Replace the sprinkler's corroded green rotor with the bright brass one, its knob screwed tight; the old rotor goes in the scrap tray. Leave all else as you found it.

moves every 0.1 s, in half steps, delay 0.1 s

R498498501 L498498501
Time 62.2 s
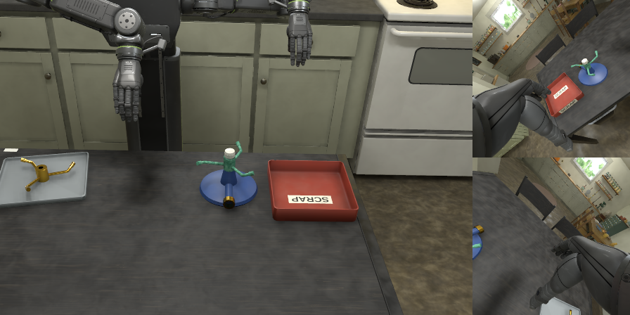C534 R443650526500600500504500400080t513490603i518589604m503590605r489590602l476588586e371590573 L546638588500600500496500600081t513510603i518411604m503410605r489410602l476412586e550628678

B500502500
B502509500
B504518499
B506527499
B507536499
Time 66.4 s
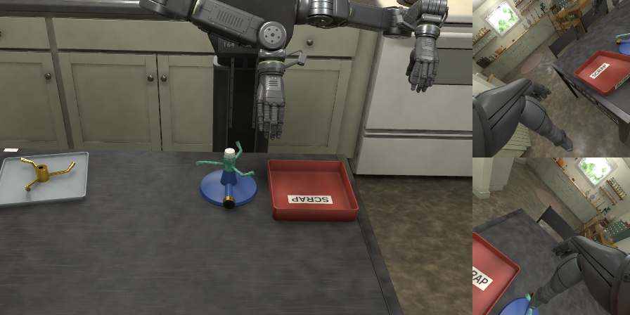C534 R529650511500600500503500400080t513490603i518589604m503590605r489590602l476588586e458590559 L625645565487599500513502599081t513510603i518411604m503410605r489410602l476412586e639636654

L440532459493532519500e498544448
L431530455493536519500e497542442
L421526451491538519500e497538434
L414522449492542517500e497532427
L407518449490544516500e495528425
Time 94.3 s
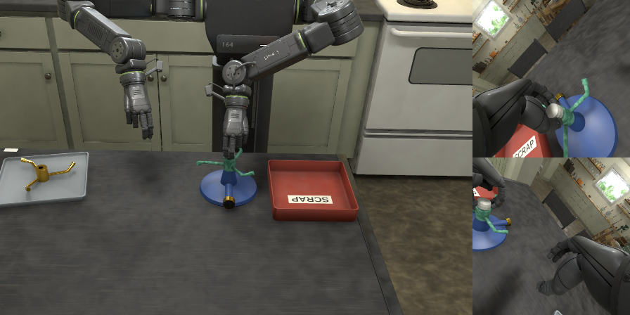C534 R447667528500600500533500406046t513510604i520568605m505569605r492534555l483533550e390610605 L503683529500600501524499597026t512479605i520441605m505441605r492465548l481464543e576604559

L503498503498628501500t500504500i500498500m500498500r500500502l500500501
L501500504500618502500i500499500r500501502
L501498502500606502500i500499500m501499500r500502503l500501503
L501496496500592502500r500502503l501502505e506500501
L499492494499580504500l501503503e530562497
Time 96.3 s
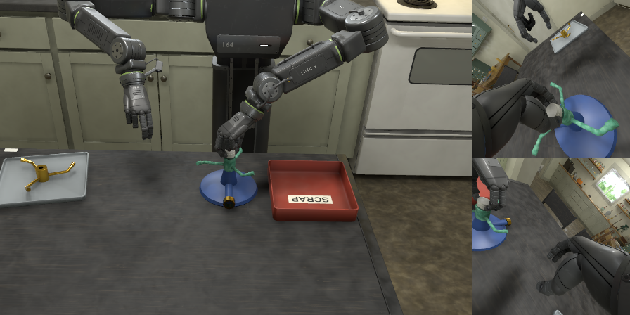C534 R447667528500600500533500406046t513510604i520568605m505569605r492534555l483533550e390610605 L503683529502600501582498557020t512476604i519444605m505443605r492466550l482467545e588609560

L500496498498368501500e456536487
Re501500496 L502496499498360501500e429524485
L502498500498358501500i499507499m500507498r500499499l500499499e399494484
L502496500498364500500e377460491
L502498500496382499500e374442501
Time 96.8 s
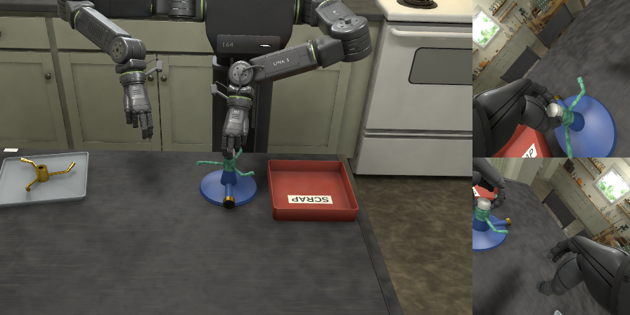C534 R447667528500600500533500406046t513510604i520568605m505569605r492534555l483533550e390610605 L502683529499600501497499600020t513477604i519444605m505444605r492466548l482466544e573611557

L503496503499410498500e395448508
L503496503499446498500t502488497i499506498m500505498r499499499l500499499
Lt502489497i500505498m500504498
Lt502491498
Lt501490498i499505499r500499499
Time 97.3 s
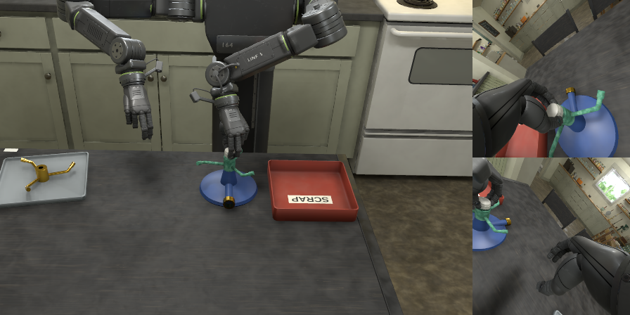C534 R447667528500600500533500406046t513510604i520568605m505569605r492534555l483533550e390610605 L503683529500600500458500591021t514477604i520444605m505444604r491465547l482465543e560604558

Lt500488497i499506499m500505499
L501498502500502500500t500489497i499505499m500504499
L502498500500522500500t500496499i500502499m500502499e508484502
L504498501500550500500t500501500i500500499m500500499r500501500
L504498501500586500500t500502500i500499500m500499500
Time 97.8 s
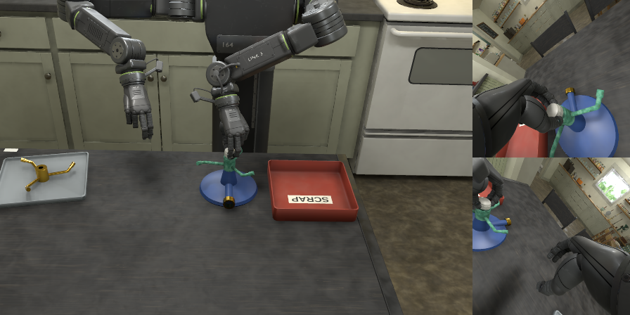C534 R447667528500600500533500406046t513510604i520568605m505569605r492534555l483533550e390610605 L503682529500600500468500595022t515478605i520444605m505444604r492464547l482465542e562602559

L501498502502614500500t500501500i500498500m500498500e601516497
L501498502501632502500t499502500i500497500m500497500e623536500
L503498503500638502500t499503500i500496500m500496500
L505500503500632502500i500498500r500500501
L503498505500622502500t499503500i500498500l500501502e538470513
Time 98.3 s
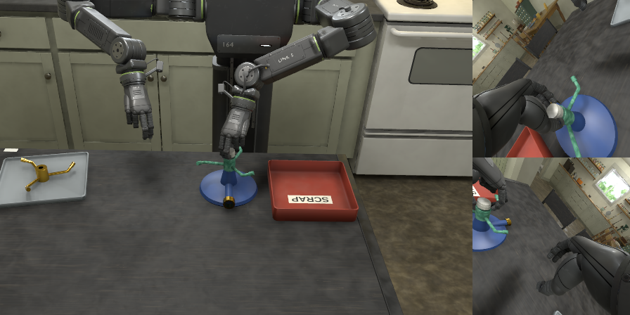C534 R448667528500600500533500406046t513510604i520568605m505569605r492534555l483533550e390610605 L503683529501600501555498584030t514482605i520440605m505439604r492465547l482465542e582605559

L501498504500610502500t499502500r500501505l501502503
L500494498499596504500t499501500m500499501r500501504l500502505e503480505
L499494496497584505500l500500503e525544498
L499494496499578506500t499500500r500500502l500500502e544602496
Re500494498 L502498499500586502500t499494500i500504501m500505500r500500504l501500503
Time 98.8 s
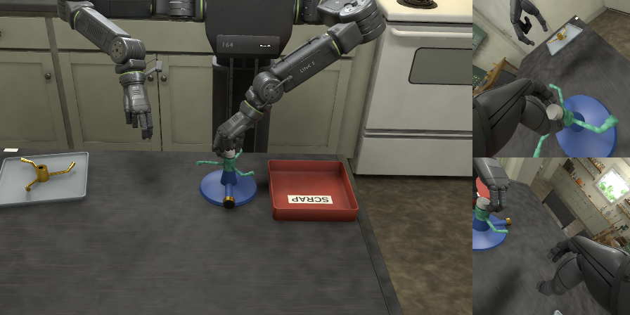C534 R447667528500600500533500406046t513510604i520568605m505569605r492534555l483533550e390610605 L502682529501600500596499528033t513483605i520439605m505438605r492466552l482467547e587606560

L506498501502606500500e499628496
L503498505501618502500i500504500m500505500
L501500506501612504500m500502499
L501500506501574504500t500493498i499505499m500503499r500500499l500500499e448534492
L501498504500514502500t501487497i499506499m500505498r500500497l500500498
